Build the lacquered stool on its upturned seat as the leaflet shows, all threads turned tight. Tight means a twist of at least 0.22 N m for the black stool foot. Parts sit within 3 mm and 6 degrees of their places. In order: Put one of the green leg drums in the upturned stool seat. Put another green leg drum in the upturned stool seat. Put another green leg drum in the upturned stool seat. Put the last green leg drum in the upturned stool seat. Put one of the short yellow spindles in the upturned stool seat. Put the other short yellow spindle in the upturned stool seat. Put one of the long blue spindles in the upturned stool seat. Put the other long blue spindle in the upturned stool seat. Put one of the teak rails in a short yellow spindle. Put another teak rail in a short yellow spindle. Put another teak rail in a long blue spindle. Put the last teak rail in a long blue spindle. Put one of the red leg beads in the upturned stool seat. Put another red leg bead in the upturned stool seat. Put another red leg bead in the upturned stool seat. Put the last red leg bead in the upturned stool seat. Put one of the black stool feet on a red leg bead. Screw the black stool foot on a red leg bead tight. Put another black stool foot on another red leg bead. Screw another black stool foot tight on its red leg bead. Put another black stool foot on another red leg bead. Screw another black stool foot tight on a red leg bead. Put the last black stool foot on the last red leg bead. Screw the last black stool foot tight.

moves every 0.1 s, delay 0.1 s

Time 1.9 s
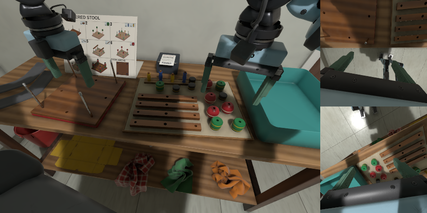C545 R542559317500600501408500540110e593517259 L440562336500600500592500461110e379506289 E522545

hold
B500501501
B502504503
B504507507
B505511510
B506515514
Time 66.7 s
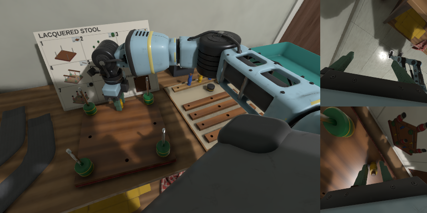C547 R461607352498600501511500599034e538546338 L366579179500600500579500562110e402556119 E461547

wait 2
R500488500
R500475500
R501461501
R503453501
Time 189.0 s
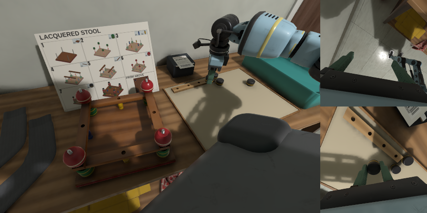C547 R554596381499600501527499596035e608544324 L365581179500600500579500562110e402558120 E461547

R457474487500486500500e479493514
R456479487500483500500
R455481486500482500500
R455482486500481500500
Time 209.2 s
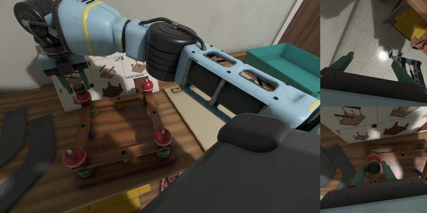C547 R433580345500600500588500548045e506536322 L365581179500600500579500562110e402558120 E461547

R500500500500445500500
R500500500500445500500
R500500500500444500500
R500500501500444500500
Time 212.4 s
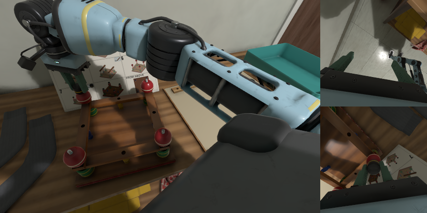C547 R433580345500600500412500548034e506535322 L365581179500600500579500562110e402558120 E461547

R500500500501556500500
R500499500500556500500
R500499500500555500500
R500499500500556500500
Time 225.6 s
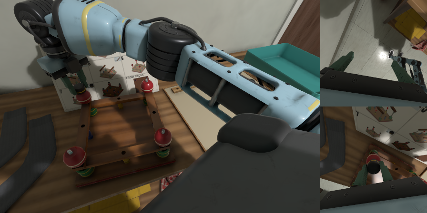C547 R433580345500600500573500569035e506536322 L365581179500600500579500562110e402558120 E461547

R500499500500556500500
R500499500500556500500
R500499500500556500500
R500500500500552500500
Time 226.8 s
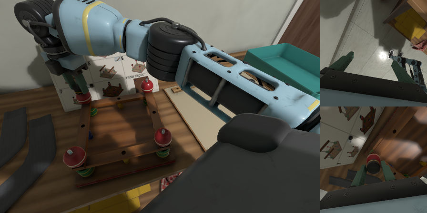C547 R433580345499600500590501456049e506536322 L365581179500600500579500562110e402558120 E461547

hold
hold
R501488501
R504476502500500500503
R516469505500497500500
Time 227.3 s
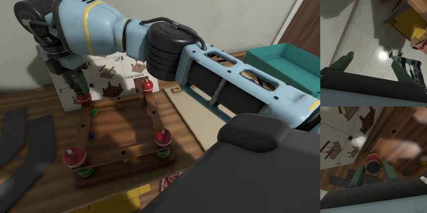C547 R433576345499600500590501456051e506533322 L365581179500600500579500562110e402558119 E461547

R531472511500494500500
R543483516500490500500
R549496518500487499500
R550504518500485499500
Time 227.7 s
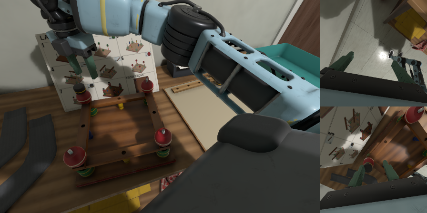C547 R445567350499600501593501464053e518530329 L365581179500600500579500562110e402558120 E461547

R551507518499483500500e551505521
R551508518499483500500 Le499499501
R551507518500483500500
R550505518500482500500
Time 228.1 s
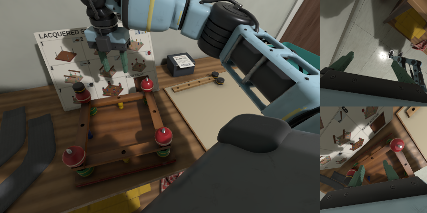C547 R467569357499600500599501487053e540532338 L366580179500600500579500562110e402557120 E461547

R551509518499482499500
R550507518500483499500
R550507518500483500500
R550506518500482500500
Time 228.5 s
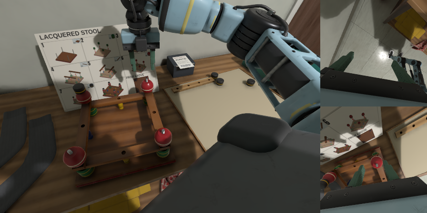C547 R492573366499600501599500517053e566536340 L365581179500600500579500562110e402557119 E461547

R551507518500482499500
R551507519500483499500
R550507519500483500500
R550506518500482500500
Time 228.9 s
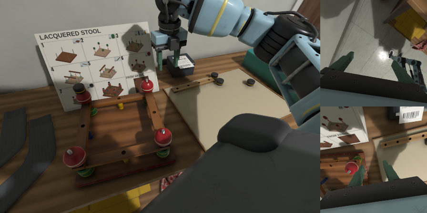C547 R511575372500600501592500539053e579538338 L365581179500600500579500562110e402558119 E461547

R550507518500482500500
R550507518500483500500
R550507518500483499500
R550507518500482499500
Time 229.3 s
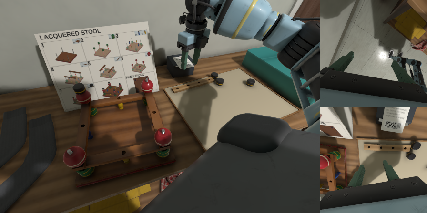C547 R533578380499600501578500562053e593540333 L365581179500600500579500562110e402557119 E461547

R550507518500482500500
R550508519500483500500
R550510518500483500500
R548516517500486500500
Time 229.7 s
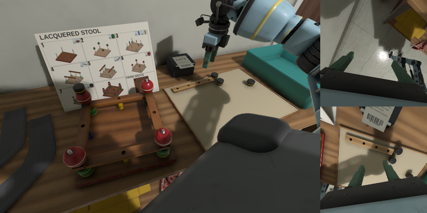C547 R555582388499600501560500580053e602541328 L365581179500600500579500562110e402558120 E461547

R543522515500490500500
R532528512500494499500
R521530508501496499500
R510526504
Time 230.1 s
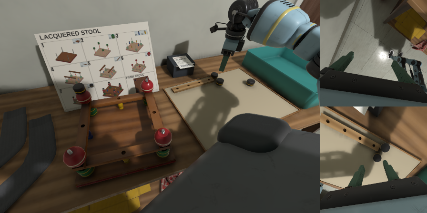C547 R573591394499600500546500589053e607543325 L365581179500600500579500562110e402558119 E461547

R504519502
R501510501
R500503500
hold
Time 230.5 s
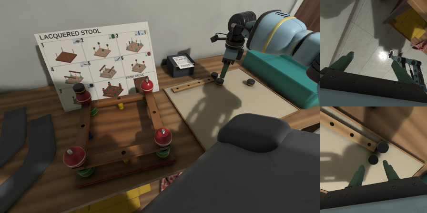C547 R576599395500600501544499590053e608545324 L365581179500600500579500562110e402557119 E461547

hold
hold
R500511500
R500521500
R499525500e499500501
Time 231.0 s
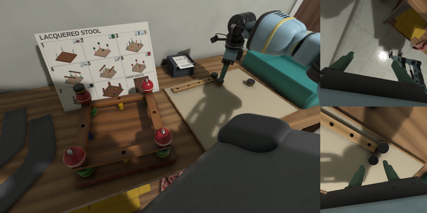C547 R576601395500600501544499590053e608545324 L365581179500600500579500562110e402557120 E461547

R499524500e498501501
R499518500
R500514500
R500507500
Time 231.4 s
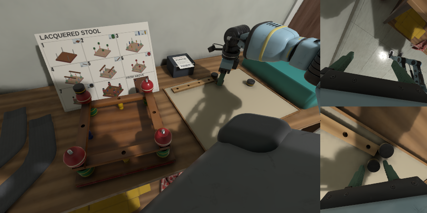C547 R576612395500600501544499590053e607547325 L365581179500600500579500562110e402558119 E461547

hold
hold
R500500500500500500460
R500500500500500500460
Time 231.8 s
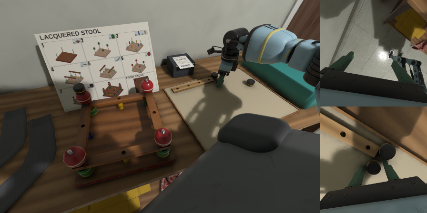C547 R576613395500600501544499590053e607547325 L365581179500600500579500562110e402558120 E461547

R500500500500500500460
R500500500500500500464
hold
hold
R500489500
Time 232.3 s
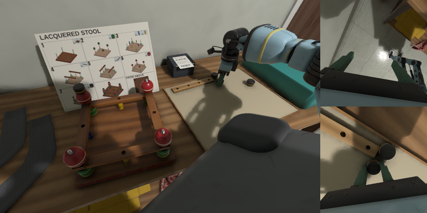C547 R576613395500600501544499590034e607547325 L365581179500600500579500562110e402558119 E461547

R497477499500499500500
R487468495500496501500
R476465490500493500500
R468471486499489500500
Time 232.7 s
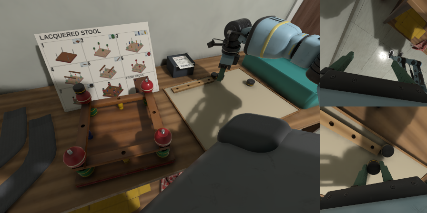C547 R570601393499600501539499592034e607544324 L365581179500600500579500562110e402558119 E461547

R463480484499485500500
R461485483500483500500
R461487483500483500500
R462487483500482500500
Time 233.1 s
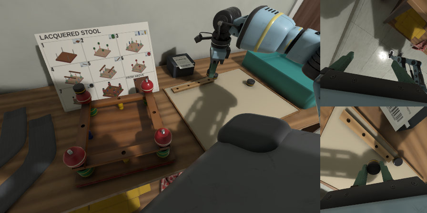C547 R556594387500600501519499598034e605544326 L365581179500600500579500562110e402558119 E461547

R462487484500482500500e486495509
R462487484500482500500
R462487484499483500500
R461488483499482500500
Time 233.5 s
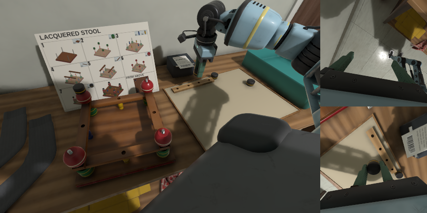C547 R540588380500600501493499600034e600542329 L365581179500600500579500562110e402557119 E461547

R461488483500482500500
R462488484500483500500
R462487484500482500500
R462487484500482500500
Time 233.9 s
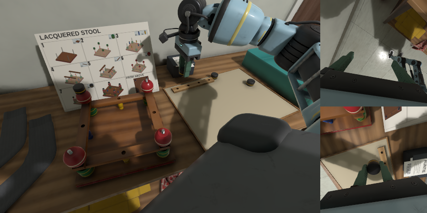C547 R523583373500600501467499594034e590541334 L365581179500600500579500562110e402557120 E461547

R462487483500482501500e475492508
R463487484500483501500
R464488484500483500500
R466489486500486500500
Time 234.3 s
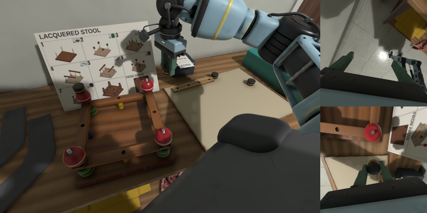C547 R505576365499600501440499580034e576537338 L365580179500600500579500562110e402557120 E461547

R469490488500490500500
R477492490500494500500
R484495493500496500500
R492497496
